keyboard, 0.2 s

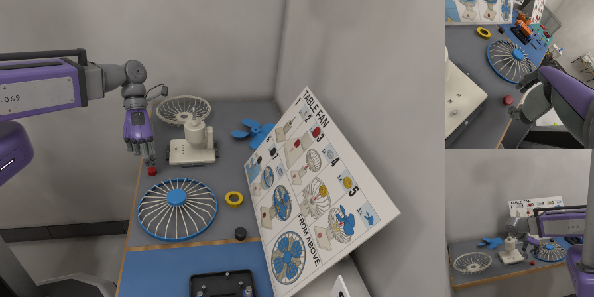R -207 532 659, 0 100 0, 25 0 -97, 40, tips 15 20 122, 24 75 123, 6 75 123, -8 31 78, -18 32 70. Camera 596, 1 61 79, 100 -1 0

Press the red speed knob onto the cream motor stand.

> d1 f18 s6
